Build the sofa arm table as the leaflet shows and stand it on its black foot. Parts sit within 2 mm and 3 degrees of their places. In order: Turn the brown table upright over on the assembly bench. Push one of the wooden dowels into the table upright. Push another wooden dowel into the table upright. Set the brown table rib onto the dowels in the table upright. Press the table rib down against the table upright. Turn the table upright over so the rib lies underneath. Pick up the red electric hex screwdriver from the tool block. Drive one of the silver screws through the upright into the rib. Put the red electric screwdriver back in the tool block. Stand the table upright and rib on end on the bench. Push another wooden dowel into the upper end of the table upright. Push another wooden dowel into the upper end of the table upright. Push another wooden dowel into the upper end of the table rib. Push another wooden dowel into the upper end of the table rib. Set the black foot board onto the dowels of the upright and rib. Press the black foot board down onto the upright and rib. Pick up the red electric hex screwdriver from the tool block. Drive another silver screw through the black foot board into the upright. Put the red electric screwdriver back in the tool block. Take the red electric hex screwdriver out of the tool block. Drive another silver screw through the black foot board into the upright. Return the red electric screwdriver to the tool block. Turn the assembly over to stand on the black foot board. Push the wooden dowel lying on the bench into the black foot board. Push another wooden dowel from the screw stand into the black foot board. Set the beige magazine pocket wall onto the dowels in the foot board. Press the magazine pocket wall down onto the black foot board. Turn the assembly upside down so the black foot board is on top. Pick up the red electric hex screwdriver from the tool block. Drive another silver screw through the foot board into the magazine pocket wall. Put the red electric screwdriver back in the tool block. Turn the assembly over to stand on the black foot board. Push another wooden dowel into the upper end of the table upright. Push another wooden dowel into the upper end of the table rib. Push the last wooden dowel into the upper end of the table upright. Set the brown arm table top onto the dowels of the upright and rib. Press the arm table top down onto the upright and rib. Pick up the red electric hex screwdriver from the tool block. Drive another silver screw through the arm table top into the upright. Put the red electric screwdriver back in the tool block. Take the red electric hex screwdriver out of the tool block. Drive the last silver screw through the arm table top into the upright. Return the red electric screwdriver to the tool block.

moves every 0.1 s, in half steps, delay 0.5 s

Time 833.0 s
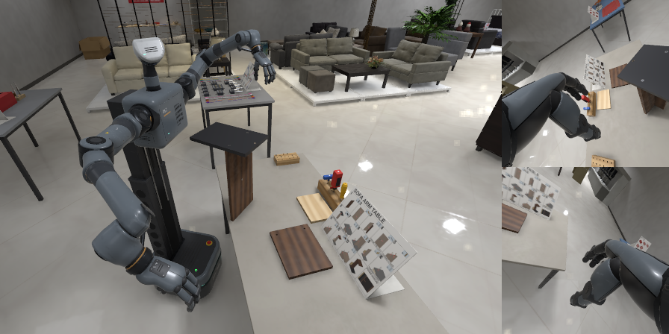C533 R440656343503600500597497474072t517502624i528591625m506591625r483591621e371595423 L514588598500600500438500579073t517498624i528409625m506409625r483409621e432573663

B489501416
B489501415
B489501415
B489501415
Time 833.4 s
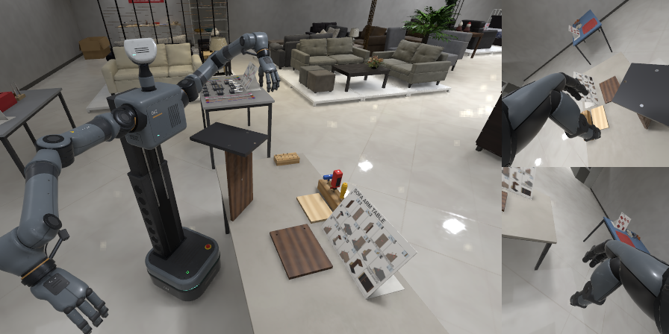C533 R384655335503600499588497452072t517502624i528591625m506591625r483591621e336594428 L516588565500600500459500591073t517498624i528409625m506409625r483409621e452573648

B489501416
B489501418
B489501420
B489501422
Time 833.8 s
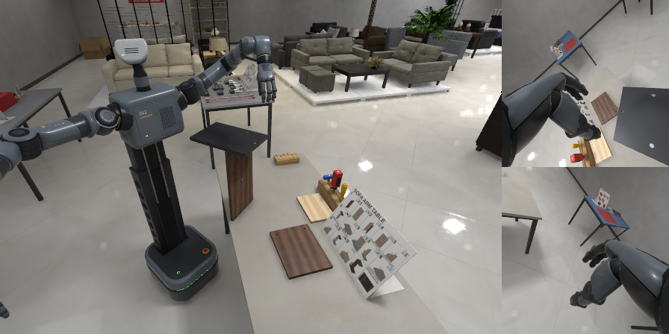C533 R331656339503600498575497434072t517502624i528591625m506591625r483591621e309594439 L511588534500600500480500598073t517498624i528409625m506409625r483409621e465573632

B490501424
B491501427
B491501431
R502500500 B491501435
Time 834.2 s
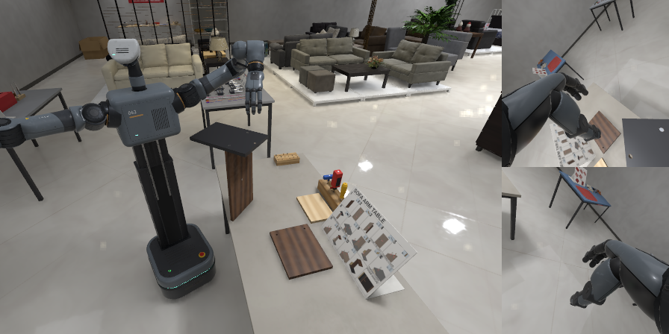C533 R273656359502600498556497417072t517502624i528591625m506591625r483591621e277594461 L497588502500600500506500600073t517498624i528409625m506409625r483409621e478573608

B492501440
B492501443
B493501448
R502498499 L503500501 B494501453
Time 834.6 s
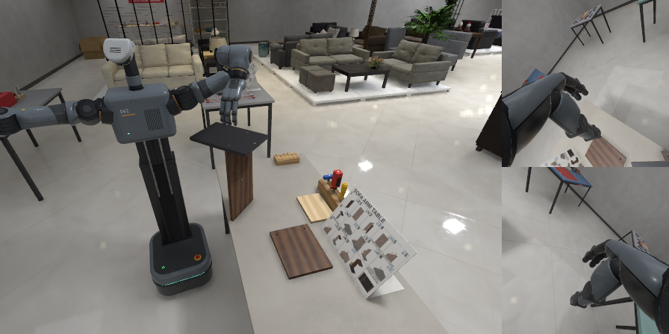C533 R222656393502600497533497406072t517502624i528591625m506591625r483591621e250594494 L475588473500600500531500595073t517498624i528409625m506409625r483409621e483573578

L503500501 B495501459
R504500498 B495501465
R503500498 B496501471
B497501477
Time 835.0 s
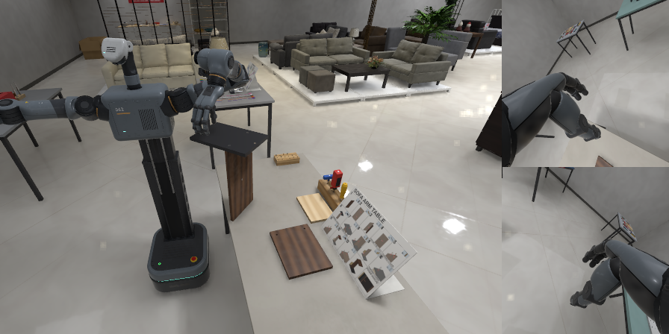C533 R196656419501600497518497402072t517502624i528591625m506591625r483591621e240594512 L458588459500600500545500589073t517498624i528409625m506409625r483409621e483573563

L503500501 B498501482
R502500496 L503500501 B498500488
L503500501
B500500502
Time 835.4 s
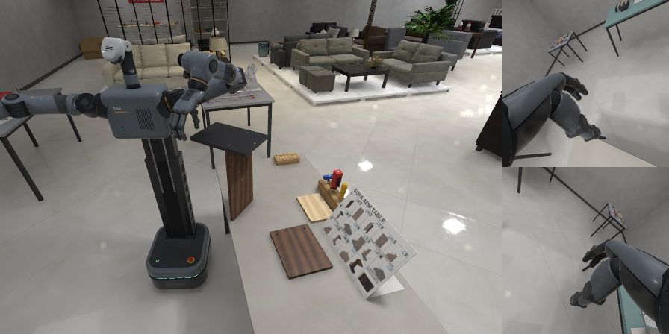C533 R177656444501600497505497400072t517502624i528591625m506591625r483591621e233594533 L443588450500600500557500582073t517498624i528409625m506409625r483409621e480573547

B501500510
B500500520
B500500530
R504498499 L504502502 B500500537
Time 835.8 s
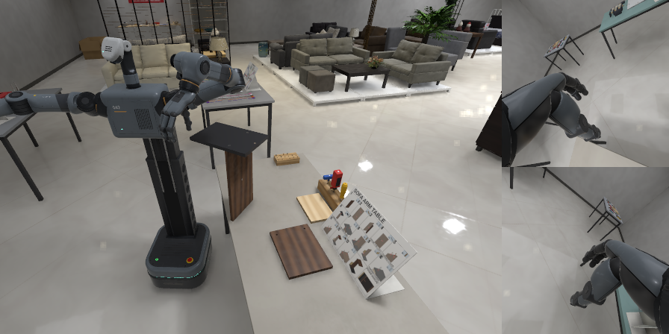C533 R173656452501600497501497400072t517502624i528591625m506591625r483591621e231595539 L438587448500600500560500580073t517498624i528409625m506409625r483409621e479573544

B500500544
R503498498 B500500551
L503500501 B500500558
B500500563
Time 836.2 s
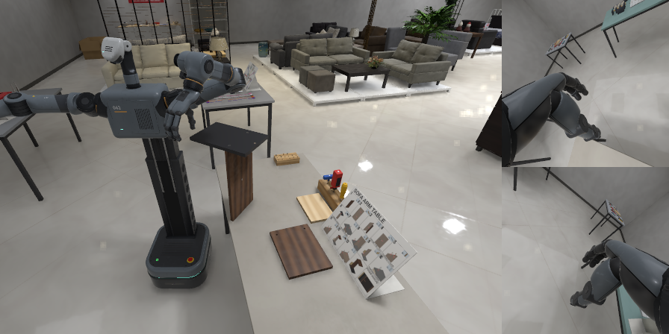C533 R179656442501600497506497400072t517502624i528591625m506591625r483591621e233595532 L445587452501600500556500583073t517498624i528409625m506409625r483409621e481573550

B500500568
R502498499 B500501572
L501498504 B500501577
B499501579
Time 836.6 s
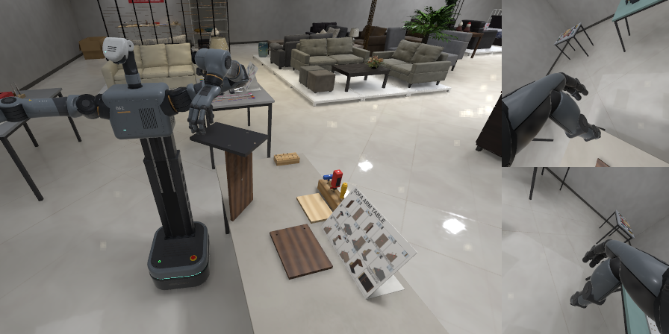C533 R202656416501600497521497402072t517502624i528591625m506591625r483591621e241595513 L462588467500600500542500591073t517498624i528409625m506409625r483409621e483573569

B499501581
R500500502 L500500502 B500501582
B500501583
B499501582
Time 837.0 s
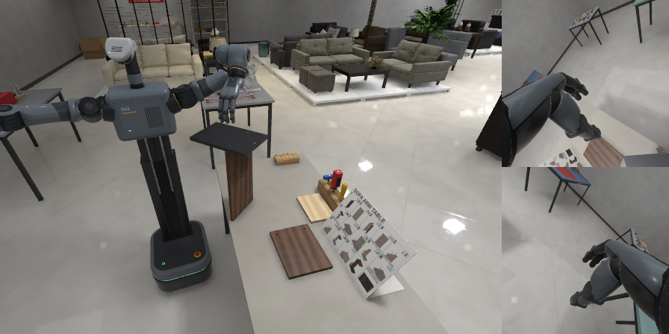C533 R234656389502600497539497408072t517502624i528591625m506591625r483591621e252595495 L481588488500600500524500597073t517498624i528409625m506409625r483409621e482573589

B499501579
B500501577
B500501572
B499501567
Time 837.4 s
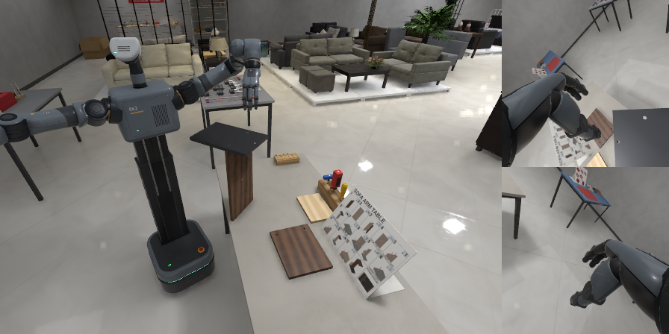C533 R290656362502600498563497422072t517502624i528591625m506591625r483591621e281595467 L499588526500600500497500600073t517498624i528409625m506409625r483409621e471573626

R498500499 B499501562
B499501556
L498498499 B499501549
R496500500 B499501542
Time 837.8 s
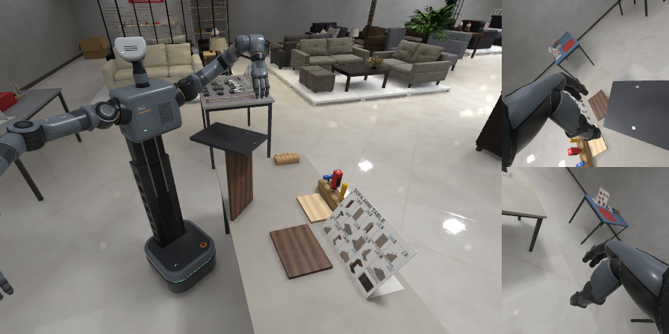C533 R335656352503600498578497437072t517502624i528591625m506591625r483591621e301595455 L506588556500600500476500597073t517498624i528409625m506409625r483409621e460573646

L499500497 B500501535
L499500497 B500501526
R498500499 B499501517
R497500498 L500500496 B499501509
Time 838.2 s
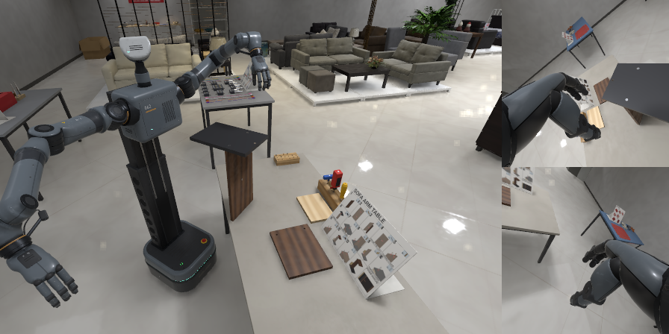C533 R379656352503600499589497454072t517502624i528591625m506591625r483591621e329595445 L507588586500600500457500590073t517498624i528409625m506409625r483409621e440573667

R494500499 L498498496
hold
hold
hold
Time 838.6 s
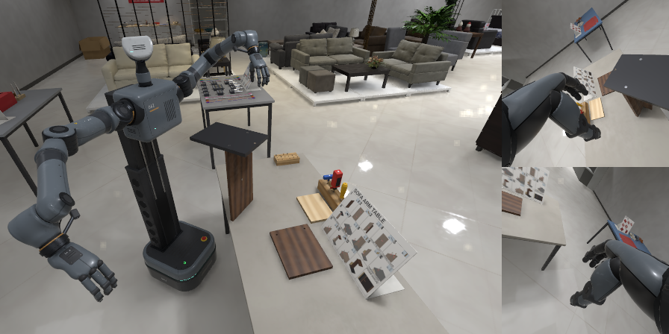C533 R398656355503600499592497461072t517502624i528591625m506591625r483591621e340595443 L505588598500600500450500586073t517498624i528409625m506409625r483409621e432573673

hold
B500500500 E508499
E531499
E564499
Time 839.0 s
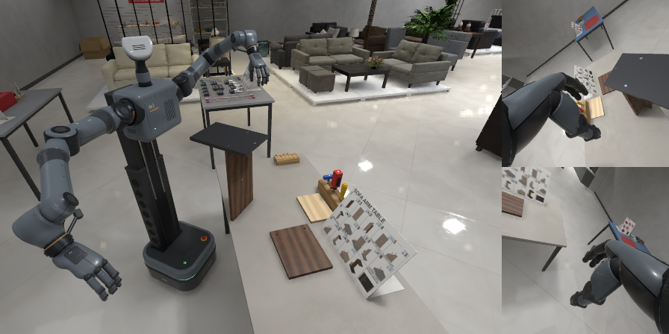C533 R399656355503600499592497462072t517502624i528591625m506591625r483591621e341595443 L505587599500600500449500586073t517498624i528409625m506409625r483409621e432573674

E596500
E617500
E622500
E611499
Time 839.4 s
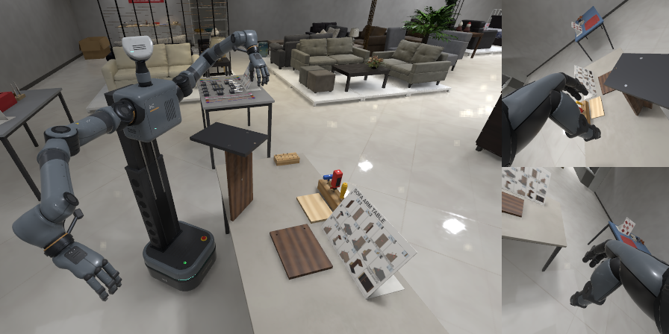C533 R399656355503600499592497462072t517502624i528591625m506591625r483591621e341595443 L505588599500600500449500586073t517498624i528409625m506409625r483409621e432573674

E584499
E549500
hold
hold
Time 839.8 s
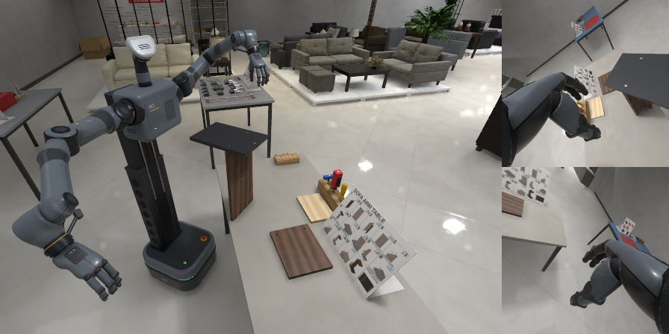C533 R399656355503600499592497462072t517502624i528591625m506591625r483591621e341595443 L505588599500600500449500586073t517498624i528409625m506409625r483409621e432573674

hold
hold
hold
hold
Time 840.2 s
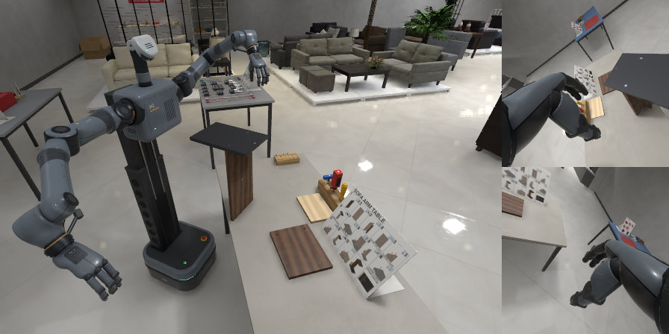C533 R399656355503600499592497462072t517502624i528591625m506591625r483591621e341595443 L505588599500600500449500586073t517498624i528409625m506409625r483409621e432573674

R524526525508496498500t500502500i500497500m500496500r500497500 L500544492487498517500t500498500i500504500m500504500r500505500
R550552553516494497500t500508500i499491500m500491500r501492500 L500588482477496534500t500492500i499509500m500509500r501510500
R563564562518492496500t500510500i499489500m500488500r501489500 L502606479472494539500t500489500i499512500m500512500r501512500
R563564564518492496500t500510500i499490500m500495500r501490500 L504606481470494541500t500490500i499505500m500506500r500505500
R559562565520494496500t500502500i500496500m500495500r500495499 L502604481470494539500t500497500i500505500m500505500r500505500
R556560568520494496500t500502500i500498500m500497500r500497499 L497606478472494539500t500498500m500503500
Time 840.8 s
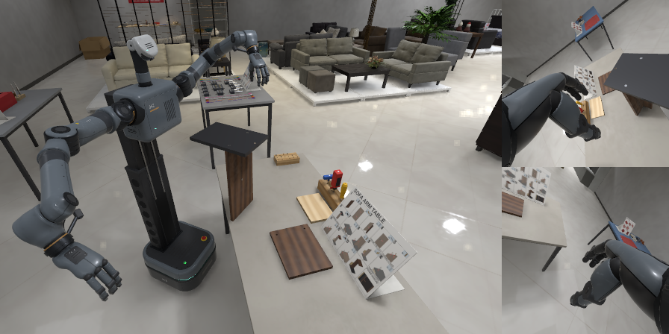C533 R399656355503600499592497462072t517502624i528591625m506591625r483591621e341595443 L505588599500600500449500586073t517498624i528409625m506409625r483409621e432573674

R552556569520492496500t500502500i500499500r500499500 L498604480472496539500t500498500
R550554569519494494500e514520499 L498602480472496539500t500501500i500501500m500501500
R541542559515496495500i500497500m500499500 L499584484478494531500t500492499i500505499m500503499
R531532547512496497500t500510498i499493499m500497499 L499566488484496522500t500498500i500501500m500501500
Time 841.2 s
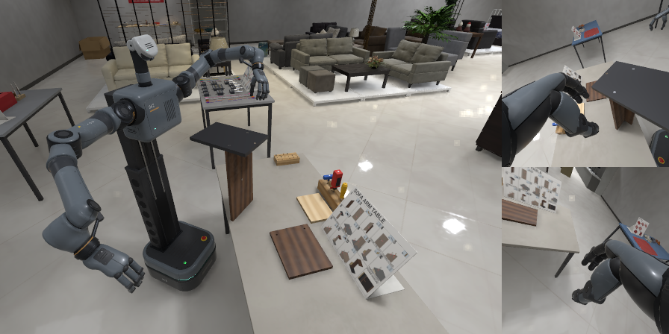C533 R410668368505599512594499467053t517511624i527580625m506581625r484581621e342599442 L504608594473594480446502584053t517488624i527419625m506419625r484420621e433575674

R523526540510496498500t500501500i500500499m500500499 L497554488486498519500t500493499i500504500m500502500e525540491
R521524540512496497500i500502500m500501500 L495554487486498519500t500502500i500498500m500499500e520564498
R528532555516496497500 L497572484481496527500m500499500e520592498
R538538570518496496500 L496590482477494534500
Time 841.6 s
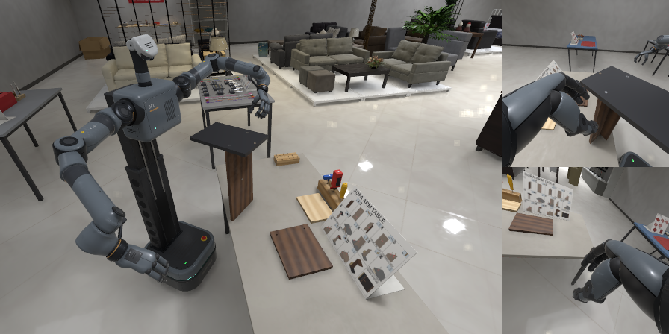C533 R423682386508596528596500472047t517514624i526578625m506578625r485578621e345605442 L503633587446573458442503581048t517487624i526422625m506422625r485422621e442582670

R542542581520496496500 L498604480473494537500e518624480
R541540585521496495500 L497608476472496539500e509642467
R540538590523496495500 L495610477472496541500e498646453
R536534592523496495500 L492606473474494538500e494642436
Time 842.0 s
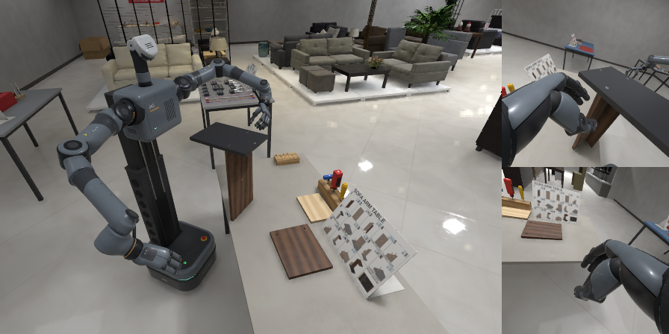C533 R428687394509593536597501474043t517517624i526576624m506577624r485578621e347608442 L502643585437561451440504580041t517482623i526425625m506424624r485422621e446590669

R533530595525496494500 L483588461478496531500e484616438
R531524596525498494500 L477560450484496522500e479582451
R531520598525498494500e495546513 L484532463492498512500e487546468
R529516598525498493500e493552516 L493510485
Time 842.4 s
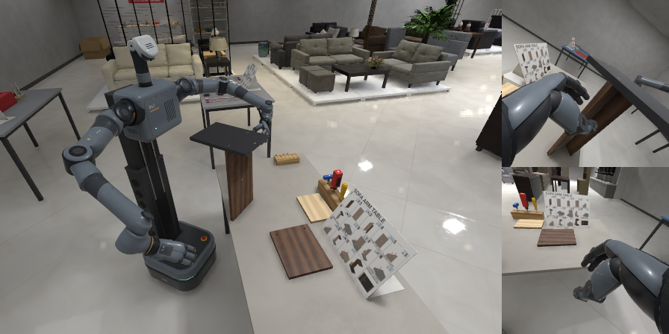C533 R437696412510586549597502477046t517515624i526578625m506578625r485578621e348614442 L502664580427531440437502578046t517484624i526422624m506422624r485422621e450617665

R526512601527498494500e494550518
R526504603529498494500e494550520
R524498601529500494500e491550523
R524492601531500493500e493546522
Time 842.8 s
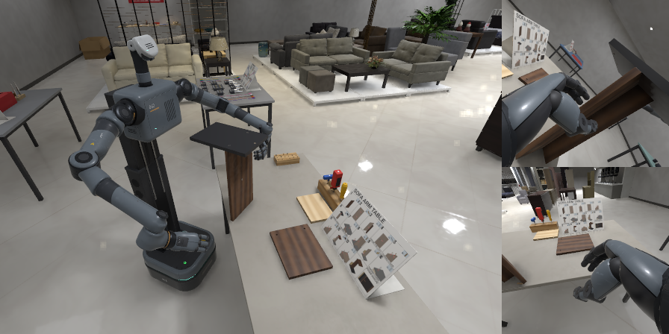C533 R445702434511575565598502480046t517515624i526578625m506578625r485578621e350620443 L499682572425502434434500575046t517484624i526422624m506422624r485422621e448643652

R522486600533500493500e491550526
R522480600533502493500e488550529
R519470598533504493500e485552536
R516462595535504490500e486550538
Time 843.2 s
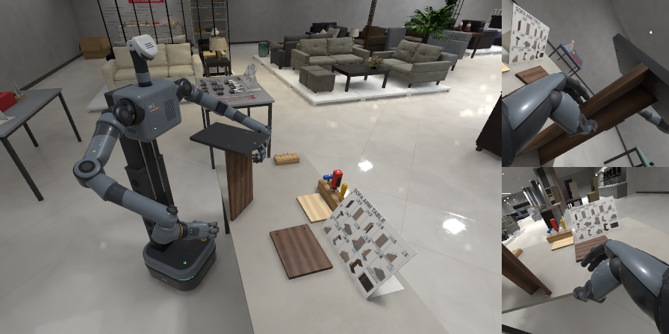C533 R451704456513560579598502482046t517515624i526578625m506578625r485578621e349631447 L498683570425500434434499575046t517484624i526422624m506422624r485422621e447645650

R514454591539504490500e483552543
R514446585539504492500e485548542
R517454580531504493500
R520468575521502495500e502538538
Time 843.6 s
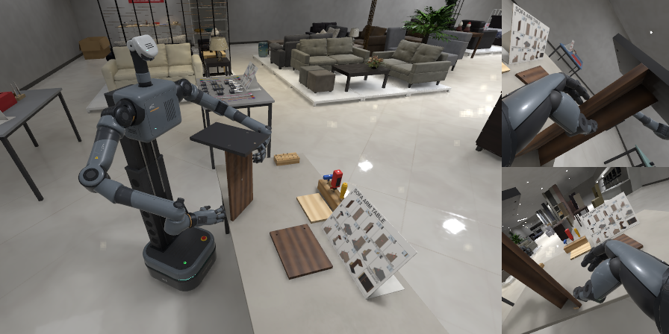C533 R456699481517535592598501482046t517515624i526578625m506578625r485578621e346645455 L498683570425500434434499575046t517484624i526422624m506422624r485422621e447644651

R517482551512502497500e503530532
R506494519
hold
hold
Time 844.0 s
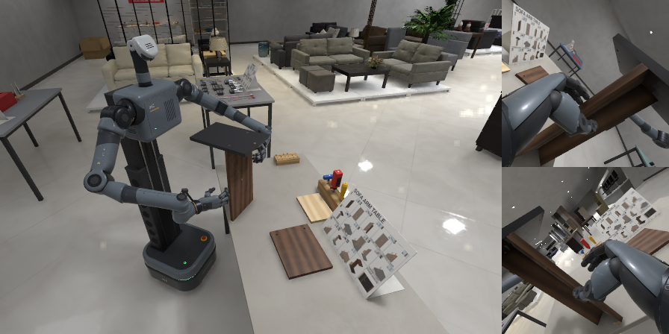C533 R459688499521511597598500479046t517515624i526578625m506578625r485578621e343653462 L498683570425500434434499575046t517484624i526422624m506422624r485422621e447645651

hold
hold
hold
L502500502
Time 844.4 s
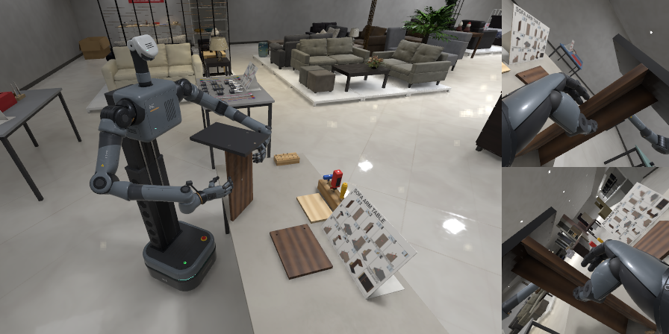C533 R462683510522500597597500478046t517515624i526578625m506578625r485578621e343658467 L498683570425500434434499575046t517484624i526422624m506422624r485422621e447644651

hold
hold
R511500506 L506498489
R523500513 L512498479e501516477
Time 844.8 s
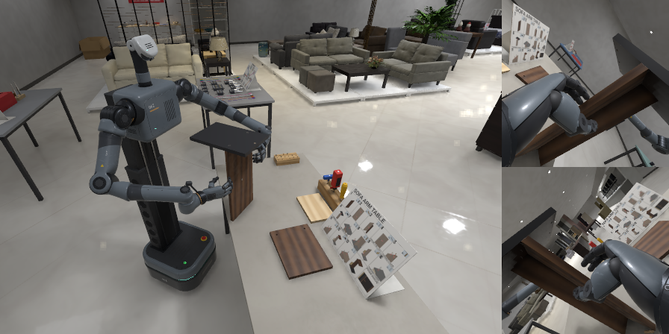C533 R462683510522500597597500478046t517515624i526578625m506578625r485578621e343658467 L498683570425500434434499575046t517484624i526422624m506422624r485422621e447644651

R528500516 L514498472e498522472
R527500519 L508500472e497520476
R518500527 L492498471e488520490
R512500534 L476498473e476522503
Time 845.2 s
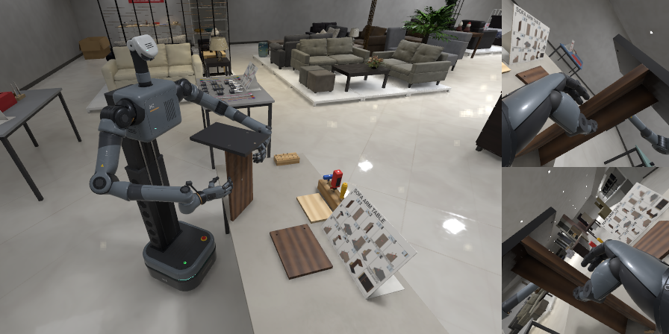C533 R462683510522500597597500478046t517515624i526578625m506578625r485578621e344658468 L499683570425500434434499575046t517484624i526422624m506422624r485422621e448645650

R509500541 L468498474
R507500540 L471498478
R505500523 L483500487
hold
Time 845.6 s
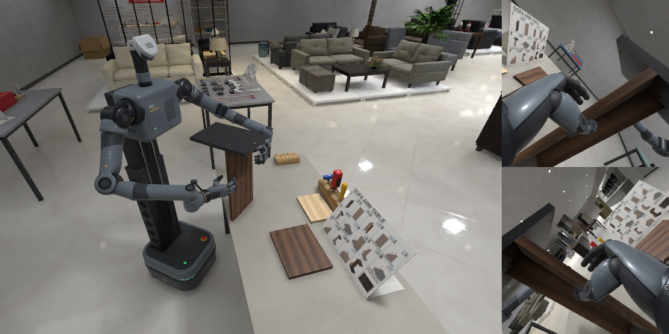C533 R468684514522500598598500478046t517515624i526578625m506578625r485578621e349659469 L501683564425500434434499575046t517484624i526422624m506422624r485422621e446649645

L500502498498500500500
Rt500503500i500497500m500497500r500497500 Lt500497500i500502500m500503500r500502500
Rt500506500i500495500m500495500r500495500 L500498500t500495500i500504500m500505500r500505500
Ri500495500m500495500r500495500 Lt500495500
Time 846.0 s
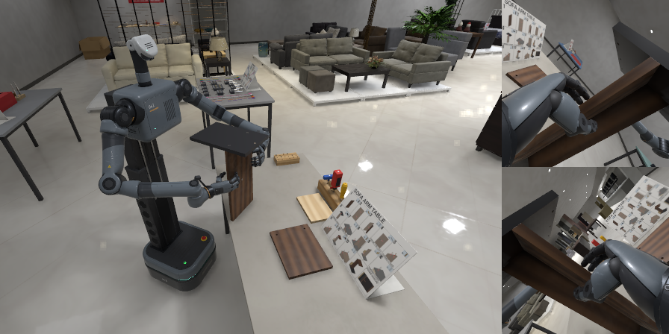C533 R470684521522500598598500478046t517515624i526578625m506578625r485578621e351661470 L495683559425500434434499575046t517484624i526422624m506422624r485422621e443652646

Rt500505500i499495500m500495500r500495500 Lt500495500i500504500m500505500r500505500
Rt500505500i500495500m500495500r500494500 Lt500496500i500504500m500505500r500504500
R500500500t500505500i500495500m500495500r500494500 Lt500496500i500504500m500505500r500504500
Rt500505500i499495500m500495500r501494500 Lt500496500i500504500m500505500r500504500
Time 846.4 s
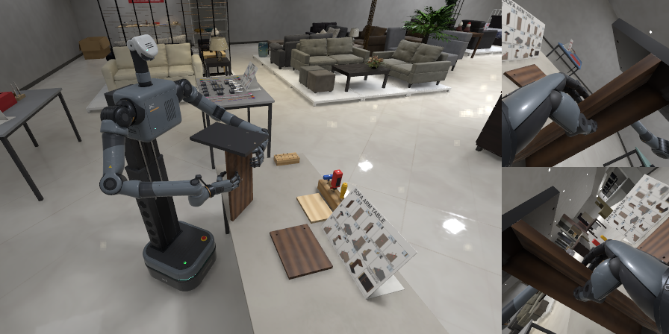C533 R470684522522500597597500478044t517516624i526576625m506577625r485577621e351661470 L495683558425499434434500575044t517483624i526423624m506424624r485423621e442652646

Rt500505500i499495500m500495500r501494500 Lt500496500i500504500m500505500r500504500
Rt500505500i500497500m500495500r501494500 Lt500496500i500504500m500505500r500504500
Rt500506500i500500499m500498500r501494500 Lt500496500i500504500m500501500r500504500
Rt500506500i500501500m500501500r500500499 Lt500496500i500504501r500504500
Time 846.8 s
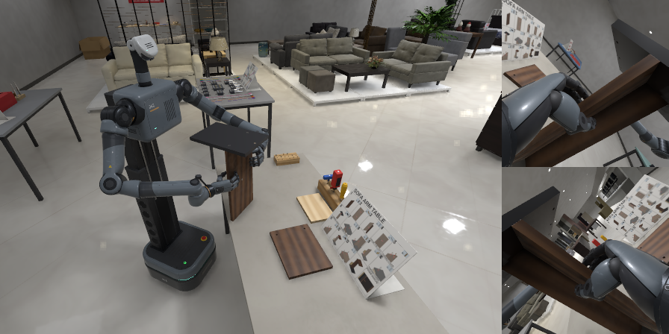C533 R470684522522500597597500478032t517522624i526571625m506571625r485571621e351661470 L495683558425499434434500575034t517478624i526428624m506429624r485428621e442652646

Rt500506500r500501499 Lt500496500i500504500m500499499r500504500
Rt502518494i499490498m500494498r500496498 Lt500496500i500499500r500499500
Rt504533484i498479493m500487495 Lt500495500r500499500
Rt507544472i498471487m500482492r501491497 Lt500492498i500506499m500502500r500501500
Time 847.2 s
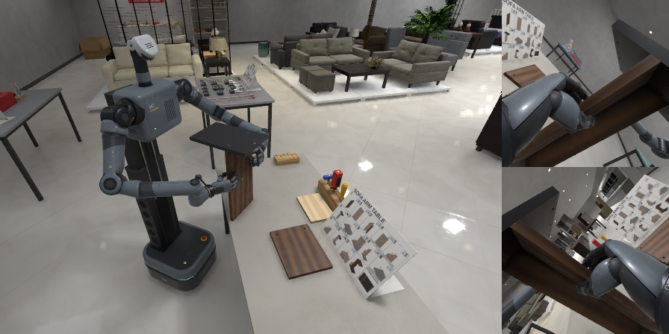C533 R470684522522500597597500478020t517529624i525566625m506565625r486564622e351661470 L495683558425499434434500575023t517474624i525433624m506434625r486434621e442652646

Rt507543474m500483493 Lt502474490i499517495m500508498r500503499
Rt507543474i498472488m500483493 Lt505460478i498527489m500513495r500506498
Lt507456473i498528487m500514494r501508498
Li498529487m500514494r501507498
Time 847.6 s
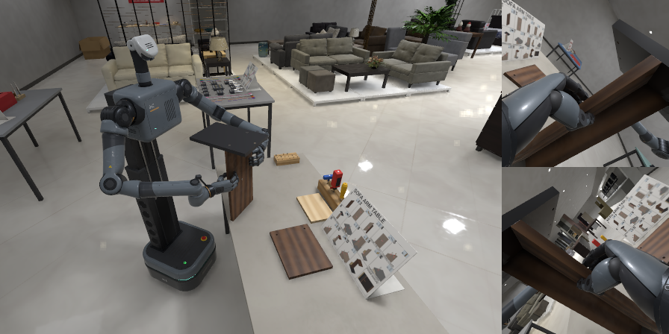C533 R470684522522500597597500478015t517534624i525566625m506566625r486565621e351661470 L495683558425499434434500575019t517470624i525435625m506433624r486435621e442652646

hold
hold
R502492498 L497494505
R505482495 L495486507
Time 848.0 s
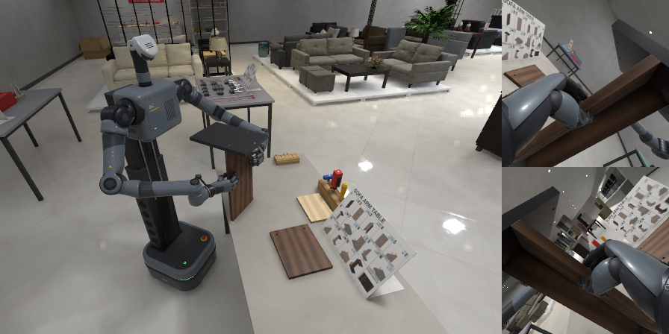C533 R470684522523500597597500477013t516535623i525564624m506565624r486564621e351661470 L495683558425499434434500575014t517466623i525436625m506435624r486436621e442652646

R505472493 L495476507
R501460494 L497464505e498496509
R497446495t510544473i498475488 L495446505e496498509
R495434495 L495436503500506500500
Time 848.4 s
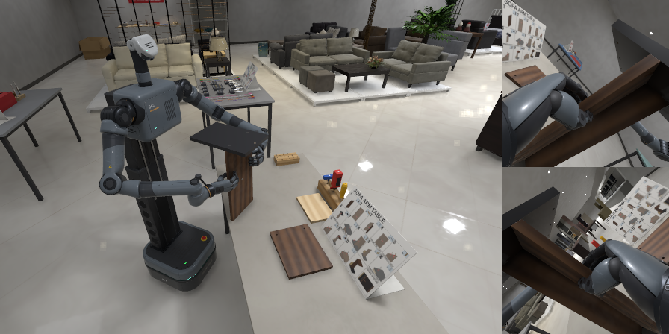C533 R470684522524500597597500476013t516535623i525564624m506565624r486564621e351661470 L495683558426500433433500574013t517466623i525437624m506435624r486436621e442652647

R497428495t514546473i498479490r501491497 L495430503t513456475i498525489m500516494r501510497
R499434494 L497434505
R499456496 L499456504
R499476496 L499478504
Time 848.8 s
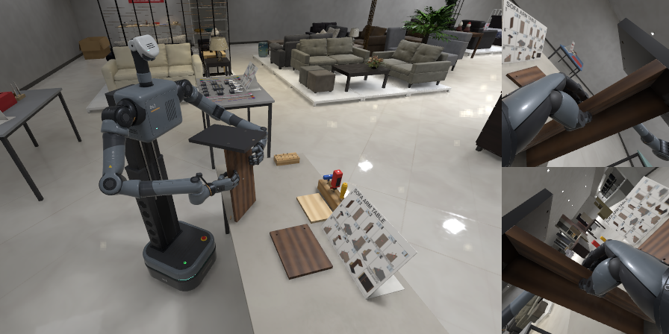C533 R472681522523501597597501477013t513533623i525561624m506564624r486565621e351659468 L495680559427500432432500573014t513466622i525438624m506434624r486433621e440652650

Lt513456475i498526488r501509497
hold
Rt515546472r500492498 B500500501
Lt514456474r500508498 B501500507
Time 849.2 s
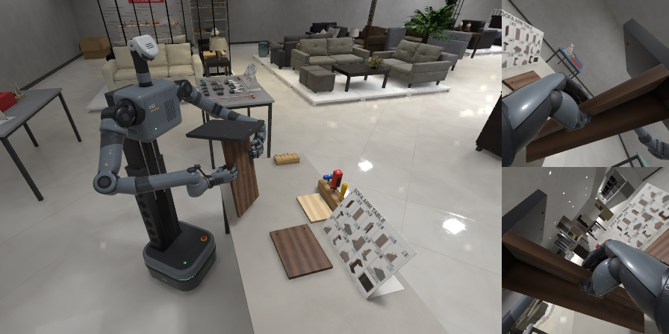C533 R471669522524501597597500476013t513533623i525560624m506564624r486565621e351653462 L494669559427500432432500573014t513467622i525438624m506434624r486433621e438650654

B503500518
B505500531
L500490508 B506500543
R500488502500496500500 B508500553
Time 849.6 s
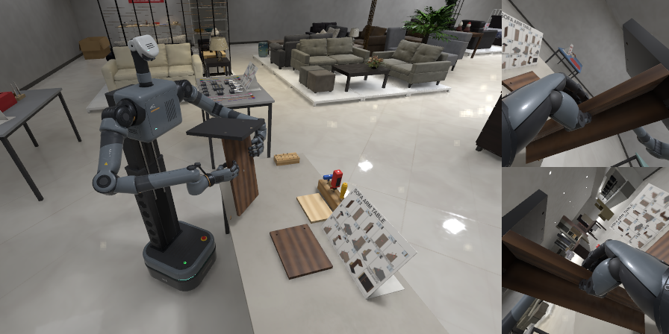C533 R472667522524501597597500476013t513533623i525560624m506564624r486565621e351653461 L494667559427500432432500573014t513467622i525438624m506434624r486433621e438650655

B509501562
L497488506 B510501568
R498488498 Lt515456474 B511501573
Rt515546472i498478490 B512501574
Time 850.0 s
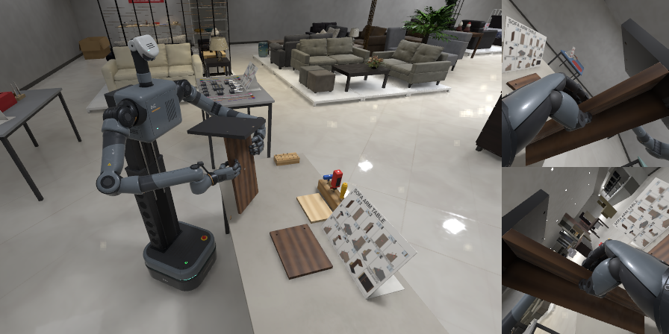C533 R474667527519500598598500481013t514533623i525561624m506564624r486565621e357653460 L495667565430500428428500570014t514467622i525438624m506434624r486433621e435650658

B512501575
B511501573
L493488503 B510501570
B510501563
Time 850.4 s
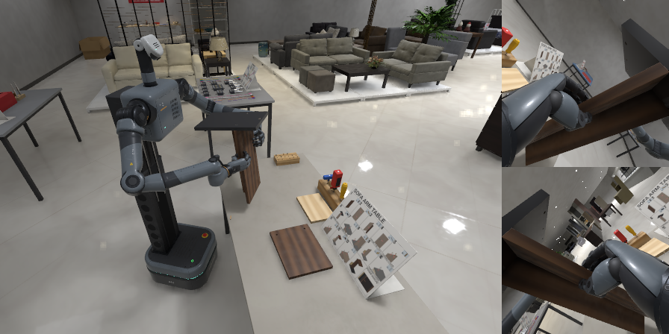C533 R486667551498501600600500502013t514533623i525561624m506564624r486565621e389653462 L499667593447500415415500553014t514467622i525438624m506434624r486433621e418650672

B509501556
B507500547
B505500536
R500486489t515546471 L495488496 B504500525
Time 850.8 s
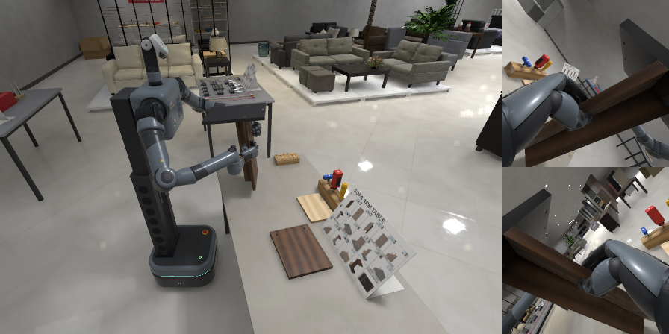C533 R492668577477500597597500523013t515533623i525561624m506564624r486564621e412653468 L496667620465499406406500535014t515467623i525438624m506435624r486434620e403650680

B502500513
R501486489 L496488496
hold
hold
